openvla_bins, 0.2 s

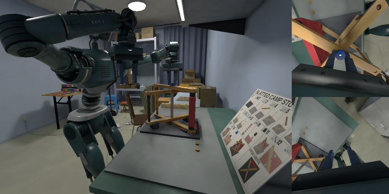R -66 -62 527, 2 98 18, -85 11 -51, 43. L 161 -85 860, 3 98 20, -75 -11 65, 29. Base. Camera 375, -3 -98 -19

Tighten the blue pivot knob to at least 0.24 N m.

128 128 128 128 128 128 99 128 128 129 130 211 144 0 128 128 128
